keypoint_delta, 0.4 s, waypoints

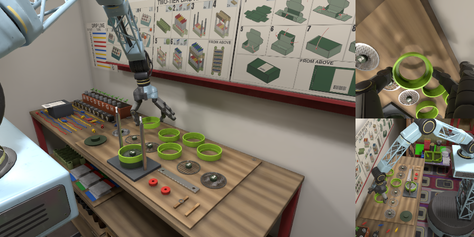R -140 418 1015, 11 99 2, 99 -11 13, 93, tips 0 -64 176, 30 113 166, 0 53 178, -30 111 168. Base. Camera 1275, -1 38 93, 100 2 0

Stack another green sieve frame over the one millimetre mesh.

R518465419516499492483502509t500510500i500487508m500488499r500497502 B500500499
